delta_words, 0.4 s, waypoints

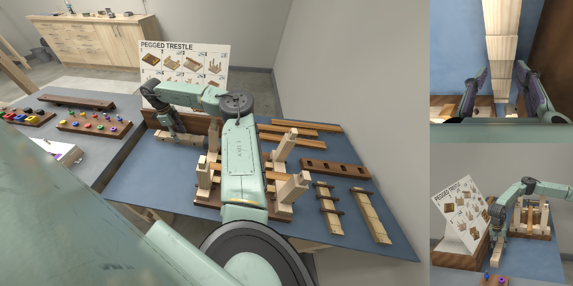R -182 521 516, 25 97 -4, 18 0 98, 56. Base. Head 31 49. Camera 574, 0 75 66, 100 0 0

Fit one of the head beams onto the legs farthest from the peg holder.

R down 23 close 24 B500500500
